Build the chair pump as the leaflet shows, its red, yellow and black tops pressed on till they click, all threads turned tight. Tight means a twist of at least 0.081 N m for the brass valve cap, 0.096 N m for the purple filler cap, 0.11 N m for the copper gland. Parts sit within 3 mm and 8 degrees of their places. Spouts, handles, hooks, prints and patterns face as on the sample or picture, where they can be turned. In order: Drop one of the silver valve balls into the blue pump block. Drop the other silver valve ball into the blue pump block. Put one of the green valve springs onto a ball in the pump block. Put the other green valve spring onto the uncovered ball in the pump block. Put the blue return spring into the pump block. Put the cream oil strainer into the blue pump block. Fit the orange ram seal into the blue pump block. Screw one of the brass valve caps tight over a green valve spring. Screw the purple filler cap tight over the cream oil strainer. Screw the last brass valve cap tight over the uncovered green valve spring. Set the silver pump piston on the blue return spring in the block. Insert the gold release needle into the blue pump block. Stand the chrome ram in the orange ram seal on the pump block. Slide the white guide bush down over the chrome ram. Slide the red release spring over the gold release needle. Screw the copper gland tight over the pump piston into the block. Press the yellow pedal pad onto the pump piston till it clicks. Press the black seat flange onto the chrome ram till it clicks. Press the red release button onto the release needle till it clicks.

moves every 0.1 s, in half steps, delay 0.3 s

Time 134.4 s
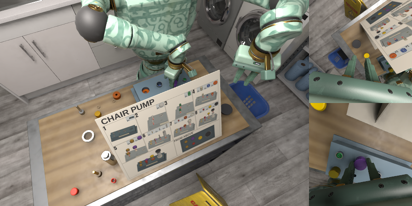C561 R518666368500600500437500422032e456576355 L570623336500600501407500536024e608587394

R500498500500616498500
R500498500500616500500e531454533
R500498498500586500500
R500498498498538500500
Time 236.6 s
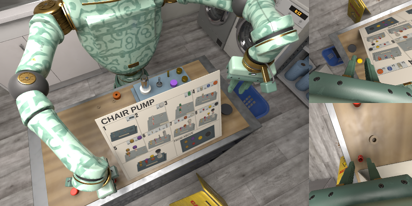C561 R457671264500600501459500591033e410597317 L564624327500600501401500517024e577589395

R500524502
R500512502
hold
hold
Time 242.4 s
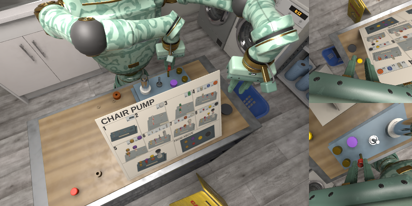C561 R512653380500600500401500484016e456576341 L564624327500600501401500517024e577589395

R500508502
R500508500
R500508500
R500510500
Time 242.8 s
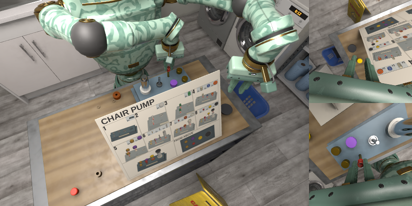C561 R512655381500600500401500484016e456576340 L564624327500600501401500517024e577589395

hold
R498502502
hold
hold
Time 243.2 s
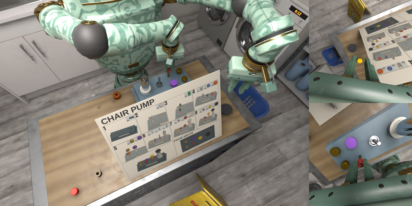C561 R512657380500600500401500485016e457578340 L564624327500600501401500517024e577589395

hold
R502512500
R502524500
R502526502
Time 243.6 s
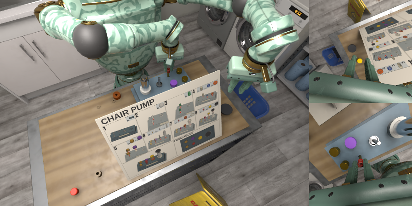C561 R512657380500600500401500484016e457578340 L564624327500600501401500517024e577589395

R502524500
R500522500
R500516500
R500508500
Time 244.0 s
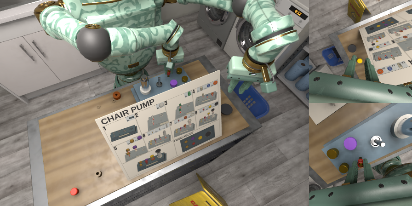C561 R512662381500600500401500484016e458581340 L564624327500600501401500517024e577589395

hold
hold
hold
R498498502500498500511
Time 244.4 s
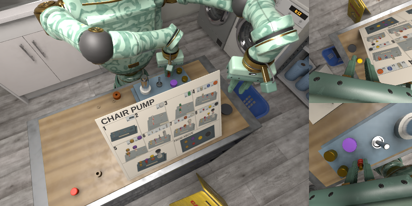C561 R513665380500600500401500485016e459583340 L564624327500600501401500517024e577589395

hold
hold
R500500500
hold
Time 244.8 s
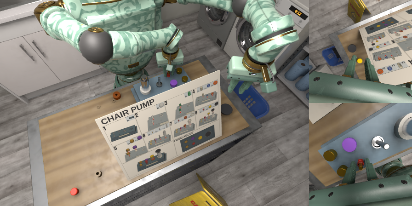C561 R512665380500600500401500484027e459583340 L564624327500600501401500517024e577589395

hold
hold
R500486502
R500474502 L500496502
R500468500 L498476502
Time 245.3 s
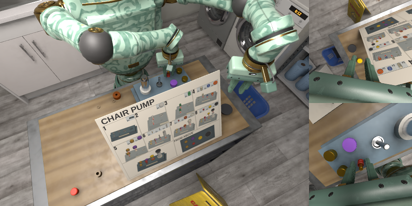C561 R512665380500600500401500484027e459583340 L564624327500600501401500517024e577589395

R498464500 L496454501500500500529
R494450497498498500500 L487428504
R487432494498492498500 L476410508
R467424481496488497500 L453412515
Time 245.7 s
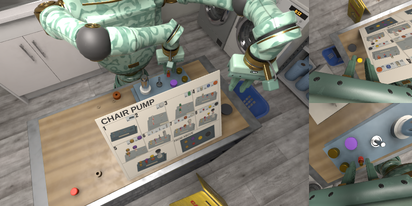C561 R513660380500600500401500484027e458580340 L564620327500600501401500517027e576587395

R447426465496486499500e438456470 L432430520e476432508
R429440452496482499500e421470459 L413460525
R418460444496480499500e408478455 L405490527
R414478442496480501500e406492457 L402514529
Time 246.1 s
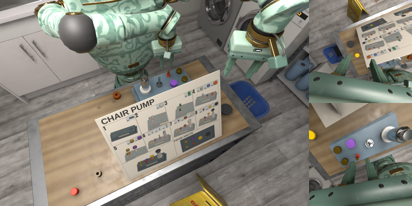C561 R507645377502600498403501477027e451571339 L556603330500600500401500517053e572574395

R412490440496480501500e405506461 L402526529500502500500
R414500442496480501500e402514464 L402530529500508500500
R412504443497478504500e399520470 L400532529502512502500
R412508441497478504500e395528475 L401532527502514502500
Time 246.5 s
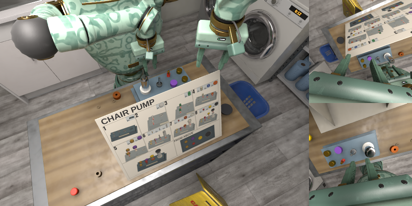C561 R490637365503600495407501463027e432566329 L536601335500600500401500517053e569567396

R410512439497478504500e386538480 L401534527500516502500
R408512439499476504500 L401536527500518502500
R409512437501476504500 L403536527500520502500
R411514435501478504500 L403536525500520500500
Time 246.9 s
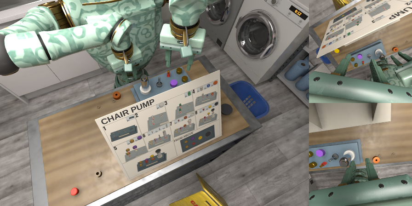C561 R471638351504600493415500448027e408571322 L514608341500600500404500526053e565568391

R413514434501478504500 L405536525500520500500
R416516430501478504500 L405538525500520502500
R423518425501478504500 L405540525502520502500e440530456
R435520415503480505500 L405540527502522500500
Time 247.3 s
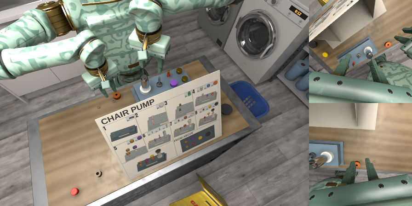C561 R451640337504600495425499433027e382580322 L492616347501600500409501540053e556570383

R446522404503482505500 L407542526500522500500
R457522402503482505500 L413552525498520502500
R466518406501484504500 L424562522500520502500
R476512423502490502500 L436576520500520502500e445562475
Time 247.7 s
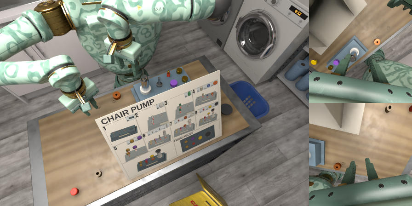C561 R436644319503600498437500422027e364589329 L471625353501600501416500555053e542574374

R482508449500494502500 L449588514500520502500e457578479
R490506474500496502500 L462596512500518502500e466584484
L472600508500516500500e473588492
L483598503498514500500e482592499
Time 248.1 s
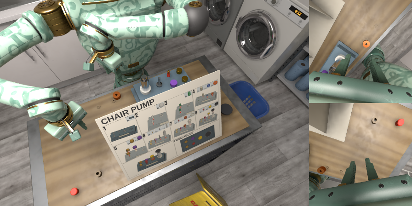C561 R429647301501600501445501416027e362593330 L454640357500600500426500567053e527584367

L489594504498512500500e491588505
L495576503500510500500e497566508
L500552500500506502500
L502526498
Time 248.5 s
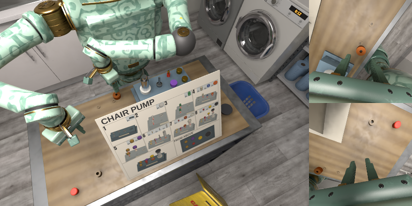C561 R429647299501600500446501416027e363593329 L448662359500600500434500575053e521603365

hold
hold
hold
L502514502
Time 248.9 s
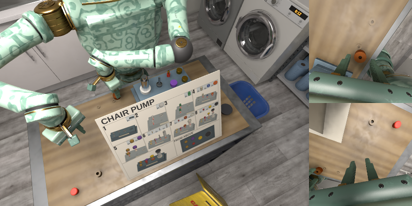C561 R429648299501600500446501416027e363593329 L448672359500600500437500578053e520614367

L504528503500500498500
L502528502
R500498500 L500522502
L500512502
hold
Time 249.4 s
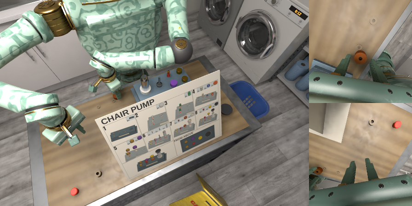C561 R429648299500600500446501416027e363593329 L449675359500600500437500578053e520616367

L500500500
L500500500500500500476
hold
hold
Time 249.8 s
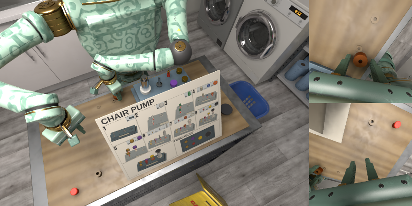C561 R429647299500600500446501416027e363593329 L448679360500600500437500578053e520618367

hold
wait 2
L504478499500494502500
L513456494500488502500
L533438485500476500500
